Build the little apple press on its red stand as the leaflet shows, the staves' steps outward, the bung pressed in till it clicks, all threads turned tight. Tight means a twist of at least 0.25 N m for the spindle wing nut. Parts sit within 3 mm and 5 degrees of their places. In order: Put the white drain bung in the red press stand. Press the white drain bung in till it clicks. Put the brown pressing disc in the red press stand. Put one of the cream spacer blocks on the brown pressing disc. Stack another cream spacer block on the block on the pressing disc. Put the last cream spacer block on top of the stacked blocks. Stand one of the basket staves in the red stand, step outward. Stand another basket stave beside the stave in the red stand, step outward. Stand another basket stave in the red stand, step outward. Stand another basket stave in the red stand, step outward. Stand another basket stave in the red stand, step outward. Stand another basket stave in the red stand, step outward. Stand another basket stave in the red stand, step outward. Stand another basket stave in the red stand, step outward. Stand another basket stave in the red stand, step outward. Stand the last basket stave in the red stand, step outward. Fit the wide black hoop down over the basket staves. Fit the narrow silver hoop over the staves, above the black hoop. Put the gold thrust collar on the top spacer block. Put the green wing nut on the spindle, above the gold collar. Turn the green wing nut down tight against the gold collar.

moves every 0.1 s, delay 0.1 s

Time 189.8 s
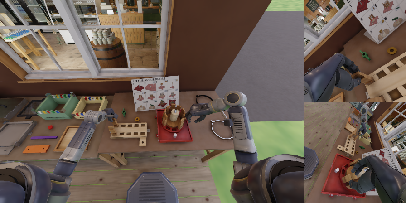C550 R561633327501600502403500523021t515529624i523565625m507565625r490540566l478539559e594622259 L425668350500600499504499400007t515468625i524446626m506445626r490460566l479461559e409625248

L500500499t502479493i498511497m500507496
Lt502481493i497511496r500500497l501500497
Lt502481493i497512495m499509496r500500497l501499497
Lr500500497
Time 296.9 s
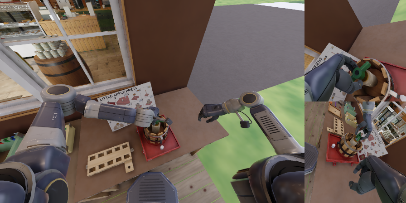C550 R577633327501600506403500523014t515526624i515567625m507543574r490540566l478539560e619596248 L504638331504600500474501404038t517479624i523425625m506428625r490459558l478460552e418569310

L499478499t498501500i501500500l500501503e499484501
L499477499r500500503l500501505
L499485499r500500502l501501504
L499495499r500500502l501500504
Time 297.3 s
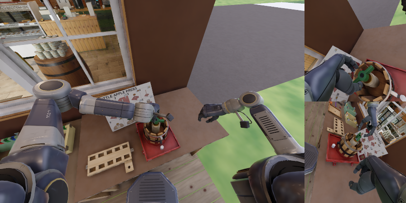C550 R577633327501600506403500523014t515526624i515567625m507543574r490540566l478539560e619596248 L504630331503600500474501404040t515481624i524425625m506426625r490460563l478461557e417564310

Lr500500502
Lr500500502
Lr500500502
hold
Lt504498501i500496500m500499501
Lt529484498i501481499m500489502r500501504l500500501
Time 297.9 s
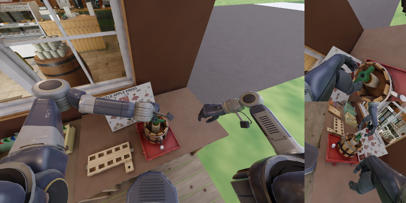C550 R577633327501600506403500523014t515526624i515567625m507543574r490540566l478539560e619596248 L504630331503600500474501404040t516480624i524425625m506426625r490460566l479461560e418564310

Lt549463486i502459492m500466503r498491534l499500516
Lt546445468i502444478m499437488r493450554l493479540
Lt518438457i501455475m498439477r493406531l482436536
Lt491450462i500478484m499465481r494407495l480421508
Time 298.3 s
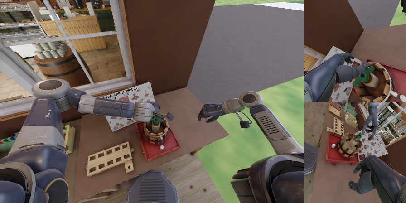C550 R577633327501600506403500523014t515526624i515567625m507543574r490540566l478539560e619596248 L504630331503600500474501404045t572425595i526367607m505364617r484411621l472437602e418564310

Lt485471478i500492492l488445488
Lt494491492i499501501m499500500r500486490l498481488
Lt498506505i494522517m499522513r501505504l501498498
Lt494521513i491556528m499568514r503548520l502517510
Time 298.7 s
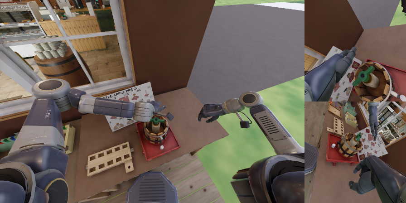C550 R577633327501600506403500523014t515526624i515567625m507543574r490540566l478539560e619596248 L504630331503600500474501404022t559399576i524366606m504359613r483361603l460383591e418564310

Lt483535513i493578520m501594480r506589499l510559508
Lt472543502i498569505m503573454r506586461l516574480
Lt473536495i501537497m502532456r504548451l513554461
Lt482523496l509517465
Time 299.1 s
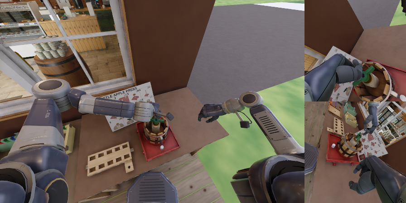C550 R577633327501600506403500523014t515526624i515567625m507543574r490540566l478539560e619596248 L504630331503600500474501404000t532444585i517448626m506455581r489459579l475460577e418564310

Lt491509496i500503499m500501494l503502486
Lt494503496i500502499m500500497r500500494l501500494
L500501502501500500500t497501497r500500495
L502502506503500499500t499501498
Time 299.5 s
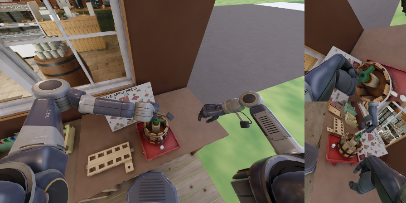C550 R577633327501600506403500523014t515526624i515567625m507543574r490540566l478539560e619596248 L504630331503600500474501404000t522456582i518453624m506456574r490460567l478462561e418564310

L504504512505500498500t499500498
L506506517507500498500
L507509516507500498500i499498501
L508514509505500498500i499498501
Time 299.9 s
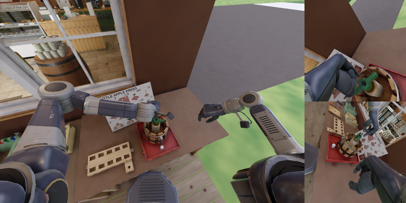C550 R577633327501600506403500523014t515526624i515567625m507543574r490540566l478539560e619596248 L507633338506599509474510404000t521457581i518454624m506456574r490460566l478462560e420568311

L508516503503500499500e510509503
L506514498
L508508491
L514503481
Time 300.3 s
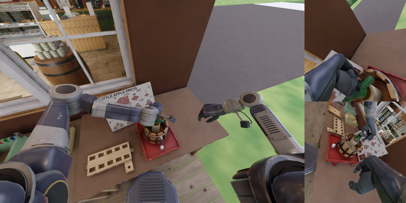C550 R577633327501600506403500523014t515526624i515567625m507543574r490540566l478539560e619596248 L511639338507599511474513404000t521456580i517453624m506456574r490460566l478462560e424572312

L512500472
L501500467e506505501
L488500469e495502498
L477500474e483500495
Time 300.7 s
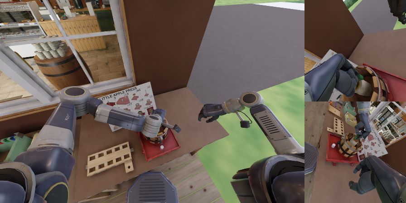C550 R577633327501600506403500523014t515526624i515567625m507543574r490540566l478539560e618596248 L512639325507599512474513404000t521456580i517452625m506456574r490460566l478462560e427575312

L469501485e473499491
L466501497e467493489
L469500510e468489488
L475500522e473486489
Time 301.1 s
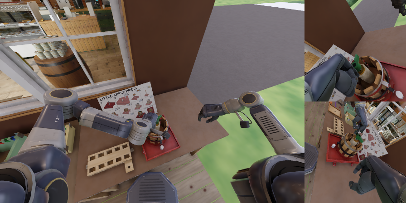C550 R577633327501600506403500523014t515526624i515567625m507543574r490540566l478539560e619596248 L500639324507599512474513404000t521456580i517454624m506456574r490460566l478462560e414572308

L486500529e483489493
L498500533i500498501e498492500
L511500530e511495507
L522500523i499497501e522501511
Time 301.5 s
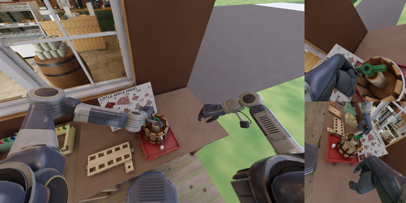C550 R577633327501600506403500523014t515526624i515567625m507543574r490540566l478539560e619596248 L498640338507599511474513404000t521456580i518454624m506456574r490460566l478462560e412569307

L530500511i499496501e528504513
L533500498e531507512
L529500486e530509509
L522500475i499496501e524509506
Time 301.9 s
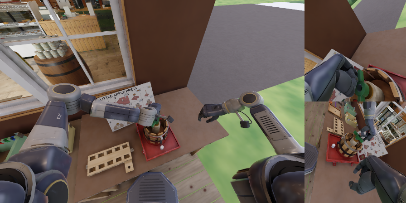C550 R577633327501600506403500523014t515526624i515567625m507543574r490540566l478539560e619596248 L511640338507599511474513404000t521456580i517453624m506456574r490460566l478462560e425571312

L511500468e514508503
L499500466i499496501e505504501
L486500469i499496501
L475500476
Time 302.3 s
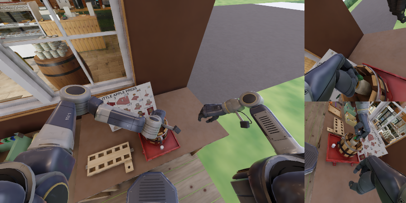C550 R577633327501600506403500523014t515526624i515567625m507543574r490540566l478539560e618596248 L512640325507599512474513404000t521456580i517451625m506456574r490460566l478462560e427573312

L468500487
L466500500i500498500e467491489
L469501513i500499500e470485489
L476501524e475485490
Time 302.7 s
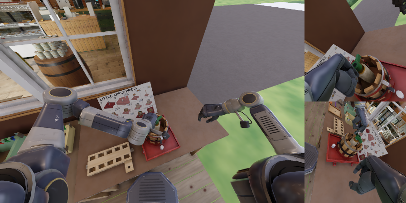C550 R577633327501600506403500523014t515526624i515567625m507543574r490540566l478539560e619596248 L499641324507599512474513404000t521456580i517453624m506456574r490460566l478462560e414571308

L488500530i499496501e487488495
L501500532e499493501
L513500529e513497507
L524500521e523502511
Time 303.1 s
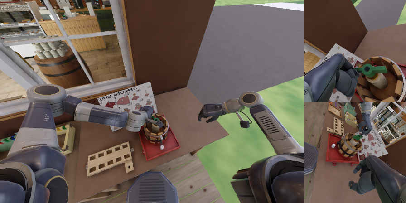C550 R577633327501600506403500523014t515526624i515567625m507543574r490540566l478539560e619596248 L499641338507599511474513404000t521456580i517454624m506456574r490460566l478462560e414567308

L530500509i499495502e528506512
L532500496i499494502e531508511
L528500484e529507509
L521499474i500498500e523507506
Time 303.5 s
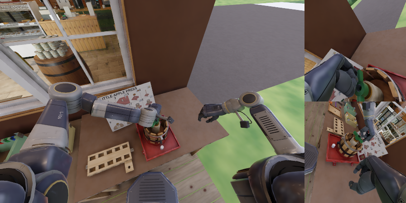C550 R577633327501600506403500523014t515526624i515567625m507543574r490540566l478539560e619596248 L512641338507599511474513404000t521456580i516448626m506456574r490460566l478462560e426569313

L510499468e514509502
L497500466i500503499e502506500
L484501470e492504497
L473501478i501505499e481501494
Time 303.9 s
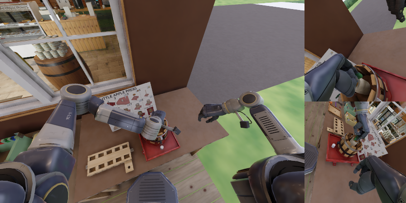C550 R577633327501600506403500523014t515526624i515567625m507543574r490540566l478539560e618596248 L512641324507599512474513404000t521456580i516447626m506456574r490460566l478462560e428573313

L467500489i501504499e470494492
L465500502i501504499e466490489
L473500507i500502499e473491490
L487500504i500502499e488495495
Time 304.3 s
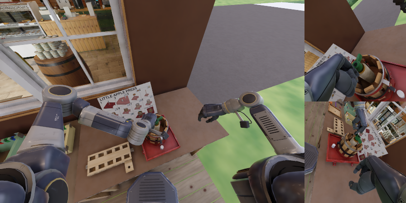C550 R577633327501600506403500523014t515526624i515567625m507543574r490540566l478539560e619596248 L499641324507599512474513404000t521456580i517452625m506456574r490460566l478462560e415570309

hold
hold
hold
hold
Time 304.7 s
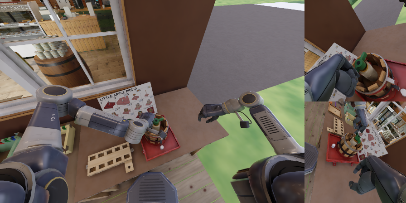C550 R577633327501600506403500523014t515526624i515567625m507543574r490540566l478539560e618596248 L498642324507599512474513404000t521456580i518455623m506456574r490460566l478462560e415569308

L493500513i500498501
L488500526
L495500533i500498501e496490499
L508500532i499497501e508494505
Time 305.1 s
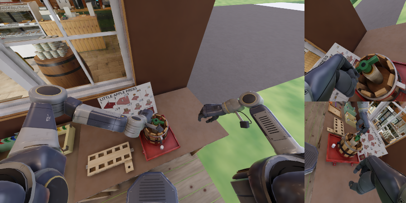C550 R577633327501600506403500523014t515526624i515567625m507543574r490540566l478539560e619596249 L496642334507599512474513404000t521456580i518455624m506456574r490460566l478462560e412566308

L521500524i499496501e520499510
L529500514i499496501e527503512
L532500501i499496501e529507511
L530500488e528508509
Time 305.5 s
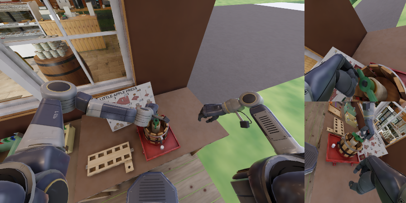C550 R577633327501600506403500523014t515526624i515567625m507543574r490540566l478539560e619596248 L508642340507599511474513404000t521456580i517454624m506456574r490460566l478462560e423568312

L523500477e525509506
L514500469i499495501e518507504
L501500466e508506501
L488500468i499496501e496505498
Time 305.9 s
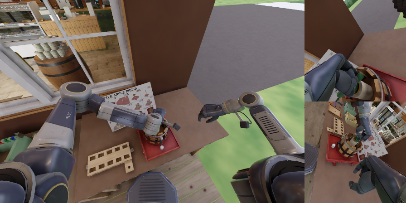C550 R577633327501600506403500523014t515526624i515567625m507543574r490540566l478539560e618596248 L514642329507599512474513404000t521456580i517451625m506456574r490460566l478462560e430571314

L477500475i499496501e483501496
L469500484e474497493
L466501497i499498501e468491491
L468501510e468488489
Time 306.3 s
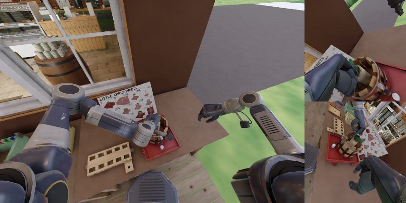C550 R577633327501600506403500523014t515526624i515567625m507543574r490540566l478539560e618596248 L503642322507599512474513404000t521456580i517450625m506456574r490460566l478462560e420569311

L475500522i500499500e475487490
L485500530e483489493
L498500532i499497501e497493499
L511500530e510494506
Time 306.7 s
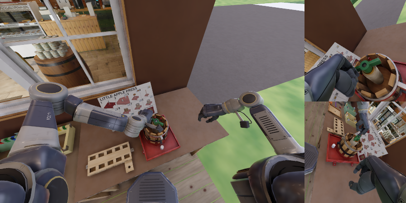C550 R577633327501600506403500523014t515526624i515567625m507543574r490540566l478539560e619596248 L497643334507599512474513404000t521456580i517450625m506456574r490460566l478462560e413565308

L522500522e522500510
L529500513i500501500e527504511
L528500501i500502499e525507509
L523500492i500503499e522506507
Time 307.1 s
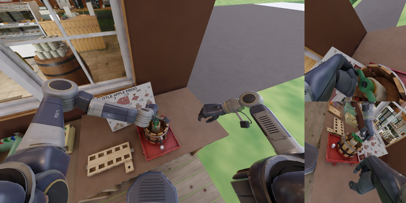C550 R577634327501600506403500523014t515526624i515567625m507543574r490540566l478539560e618596248 L507643340507599511474513404000t521456580i517450625m506456574r490460566l478462560e423566312

L516499488
L510499487i500502499
L507500488
L505500489i500503499
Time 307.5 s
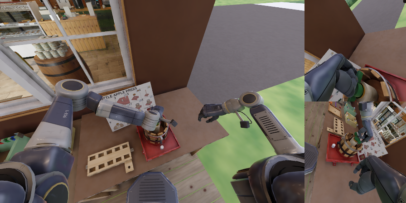C550 R577633327501600506403500523014t515526624i515567625m507543574r490540566l478539560e619596248 L513643336507599512474513404000t521456580i517449625m506456574r490460566l478462560e429568314

L503499491
L502499493i501505499
L502500494
hold
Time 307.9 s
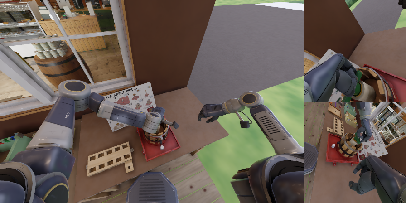C550 R577633327501600506403500523014t515526624i515567625m507543574r490540566l478539560e619596248 L514643334507599512474513404000t521456580i516446626m506456574r490460566l478462560e430568314

Li501508498
Li501509497
L501500495i502510497
L503500490500501499500i502511496
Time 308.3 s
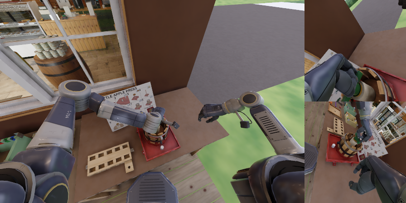C550 R577633327501600506403500523014t515526624i515567625m507543574r490540566l478539560e619596247 L514643334507599512474513404000t521456580i517448626m506456574r490460566l478462560e430568313

L504501486i502511496
L504500488i502512496
Li502512496
L503501492i502514495
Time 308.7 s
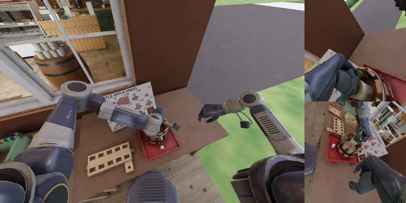C550 R577633327501600506403500523014t515526624i515567625m507543574r490540566l478539560e619596247 L515643333507599513475514404000t521456580i516445626m506456574r490460566l478462560e431569313

Li503515495
Li503517494
L501500492i503518493
L497500501e495494500
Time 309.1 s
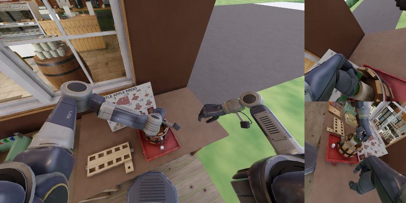C550 R577633326501600505403500523014t515526624i515567625m507543574r490540566l478539560e619596247 L514643333507599513475514404000t521456580i518448626m506456574r490460566l478462560e431569313

L492500509i502518493e490493498
L493497508i500516493e491496498
L495494502i501511494e495496499
L497489500i501507496e497492500
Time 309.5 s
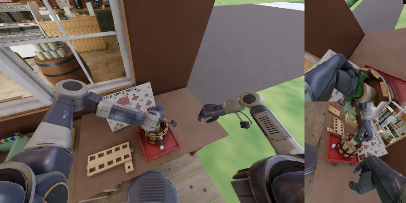C550 R577633327501600506403500523014t515526624i515567625m507543574r490540566l478539560e618596248 L512642337507599512474513404000t521457581i519460622m506456574r490460566l478462560e428567314

L499483500i502508496e496489500
L498476498i501503499e495484500
L495471497i499497502e492482499
L490472493i499497501e488482496
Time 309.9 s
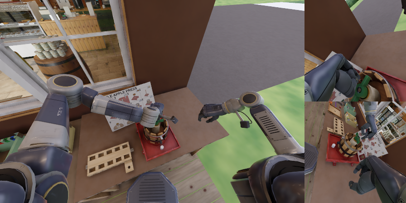C550 R577633327501600506403500523014t515526624i515567625m507543574r490540566l478539560e619596248 L511632337508599512474514404000t521457581i519459622m506456574r490460566l478462560e425560313

L484476490i499497501e484482494
L476483486e477486491
L469489482i500498501e471488488
L463497477e466492484
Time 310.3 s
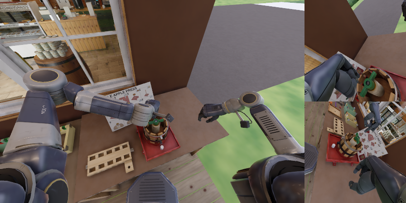C550 R577634327501600506403500523014t515526624i515567625m507543574r490540566l478539560e618596248 L502625331508599512474514404000t521457581i518456623m506456574r490460566l478462560e416554309

L461501475e463497480
L461502475i499498501e463496477
L462502476i499498501e464495474
L467502479e469496474
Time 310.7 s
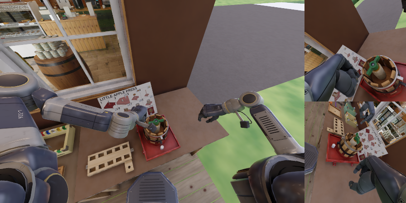C550 R577633327501600506403500523014t515526624i515567625m507543574r490540566l478539560e619596248 L485625320508599512474514405000t521456580i517454624m506456574r490460566l478462560e400552299

L474502484i500498501e475496477
L482501489e483496483
L489501492e489497489
hold
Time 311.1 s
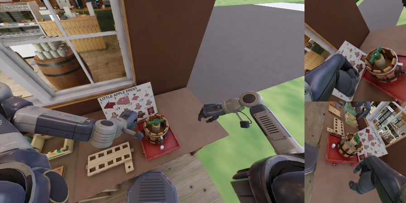C550 R577633327501600506403500523014t515526624i515567625m507543574r490540566l478539560e619596248 L477626315508599512474514405000t521456580i518453624m506456574r490460566l478462560e392551291

hold
L500500499
hold
hold
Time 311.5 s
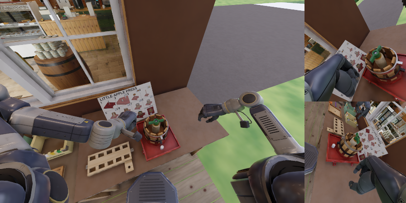C550 R577633327501600506403500523014t515526624i515567625m507543574r490540566l478539560e619596248 L476626315508599512474514404000t521456580i518453624m506456574r490460566l478462560e392551291

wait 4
Lt500499502i499496501m500500501
Lt499501517i498482504m499499512r500501505
Lt496518538i498464504m498490532r499499525l501502514
Lt494547540i502453501m498462546r498473550l499490538
Lt495552523i503463497m498441536r498445548l495456546
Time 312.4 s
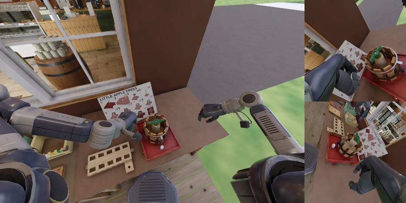C550 R577633327501600506403500523014t515526624i515567625m507543574r490540566l478539560e619596248 L476626315508599512474514404027t517474619i516421629m504445609r489457596l478464579e392551291

Lt498536505i505473495m500457517r499437526l493435525
Lt499517497m501475501r500464505l496451504
Lm500489499r500483498l499475493
Lt500503499m500493500r500493499
